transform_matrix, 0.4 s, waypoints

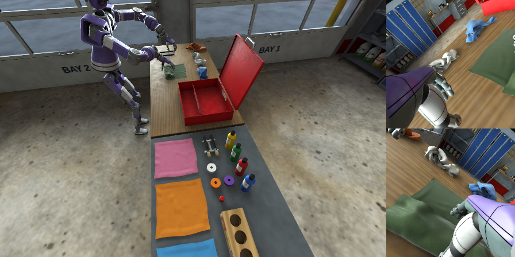R 489 -54 891, 1 0 -100, 100 6 1, 96, tips 15 -9 124, 21 103 125, 4 103 125, -12 103 122. L 544 196 958, 0 0 -100, -96 29 0, 40, tips 15 -19 124, 21 -74 125, 3 -74 125, -12 -75 121. Base. Camera 578 -1569 1734, 6 64 -76, 99 -12 -2
right matrix: -0.064 0.998 0.009 0.489 0.998 0.064 -0.001 -0.054 -0.002 0.009 -1.000 0.891; gripper: 0.096; thumb: 0.015 -0.009 0.124; index: 0.021 0.103 0.125; middle: 0.004 0.103 0.125; ring: -0.012 0.103 0.122
left matrix: -0.286 -0.958 0.002 0.544 -0.958 0.286 0.004 0.196 -0.004 -0.001 -1.000 0.958; gripper: 0.040; thumb: 0.015 -0.019 0.124; index: 0.021 -0.074 0.125; middle: 0.003 -0.074 0.125; ring: -0.012 -0.075 0.121
base: 0.000 0.000 0.000

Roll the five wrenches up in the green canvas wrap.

right matrix: -0.055 0.998 0.012 0.490 0.998 0.055 -0.004 -0.053 -0.005 0.012 -1.000 0.878; thumb: 0.015 -0.007 0.124; ring: -0.012 0.102 0.122
left matrix: -0.286 -0.958 0.002 0.543 -0.958 0.286 0.004 0.196 -0.004 -0.001 -1.000 0.958; index: 0.021 -0.073 0.125; middle: 0.004 -0.074 0.125
